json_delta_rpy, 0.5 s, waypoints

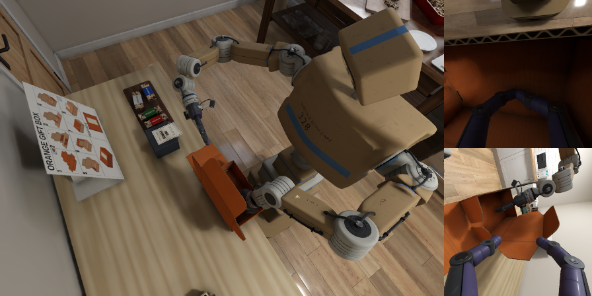R 453 -197 1051, 10 94 -32, 25 29 92, 56, tips 0 -35 146, 0 38 146. L 444 37 875, 22 -24 -95, 0 97 -24, 0, tips 0 3 141, 0 -8 144. Base. Camera 649 171 1781, -28 -38 -88, -86 51 6

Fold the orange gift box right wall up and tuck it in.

{"right": {"position": {"x": -55.5, "y": -58.9, "z": -95.0}, "rotation": {"roll": -2.6, "pitch": 36.1, "yaw": -31.4}, "grip": 0.43, "thumb": {"thumb_x": 0.0, "thumb_y": -0.2, "thumb_z": -0.1}, "index": {"index_x": 0.0, "index_y": -2.1, "index_z": 0.0}}, "left": {"position": {"x": -1.6, "y": 1.1, "z": -12.3}, "rotation": {"roll": 0.6, "pitch": 0.4, "yaw": 0.0}, "thumb": {"thumb_x": 0.0, "thumb_y": -5.7, "thumb_z": -1.8}, "index": {"index_x": 0.0, "index_y": 21.2, "index_z": -9.5}}, "base": {"forward": 0.1, "left": 0.0, "turn_left": 0.0}}
